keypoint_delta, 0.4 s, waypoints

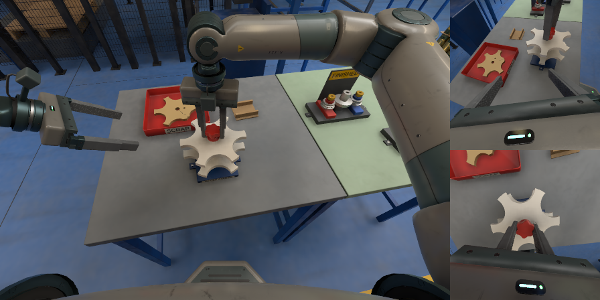R -34 419 377, 0 100 1, 100 0 -9, 42. L -272 383 356, 60 68 42, 57 0 -82, 128. Base. Head 0 53. Camera 1441, 0 80 60, 100 0 0

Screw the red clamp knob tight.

R499500499542500542462500459 L500500500 B500500500 E500500
